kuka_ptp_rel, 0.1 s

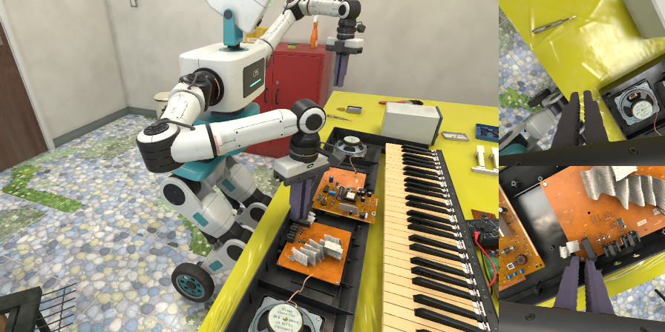R joints 75 75 -68 111 -91 99 72, 403 -378 36, 0 0 -100, -60 -80 -1, 10. L joints -26 134 44 105 130 -88 106, 400 270 207, 0 0 -100, 91 -42 0, 8. Torso joints 193. Base. Camera 506 -974 516, -32 81 -50, 93 36 0

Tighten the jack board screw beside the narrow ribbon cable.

R: PTP_REL {A1 0.02, A2 -0.11, A3 0.00, A4 -0.10, A5 -0.02, A6 0.03, A7 -0.01}
L: GRIP(8.8)
